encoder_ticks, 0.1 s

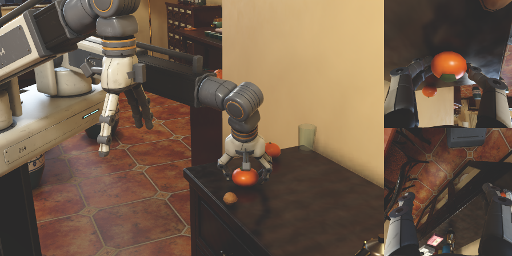R joints 10 112 49 0 -112 -100, 481 -245 228, 0 0 -100, 0 100 0, 126, tips 0 -75 146, 12 74 147, -12 74 147. L joints -19 85 211 -22 -98 34, 625 68 25, -8 42 -91, -97 -26 -3, 58, tips 0 39 146, 12 -35 147, -12 -36 147. Torso joints 665. Camera 903 -950 522, -36 87 -33, 93 37 -2
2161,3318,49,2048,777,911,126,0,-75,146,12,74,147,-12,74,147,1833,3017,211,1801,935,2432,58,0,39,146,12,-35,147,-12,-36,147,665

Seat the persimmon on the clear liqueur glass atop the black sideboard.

2161,3318,49,2048,777,911,126,0,-75,146,12,74,147,-12,74,147,1833,3017,211,1801,935,2432,43,0,38,145,12,-33,147,-12,-34,147,665
